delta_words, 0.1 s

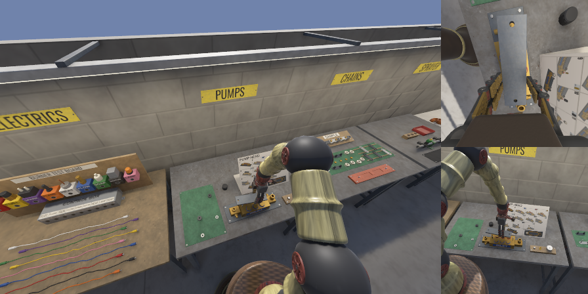R 235 904 474, 0 100 0, -17 0 99, 57. Base. Camera 1058, 0 69 72, 100 0 0

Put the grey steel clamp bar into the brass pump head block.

R right 29 down 10 away 10 ccw 6 close 9 B500500500
